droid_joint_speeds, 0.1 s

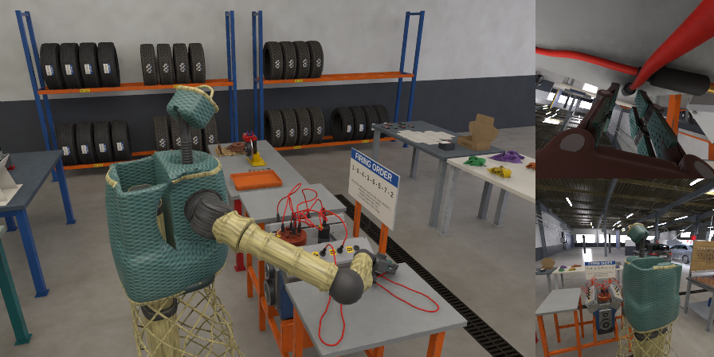R joints 66 50 88 94 8 38 82, 925 -260 36, 85 11 -51, -13 99 0, 28. Torso joints 828. Base. Camera -280 -1453 1128, 39 84 -37, 90 -43 -1

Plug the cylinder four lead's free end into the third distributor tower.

[0.00, 0.00, 0.00, 0.00, 0.00, 0.00, 0.00, 0.75, 0.000, 0.000, 0.000, 0.00]
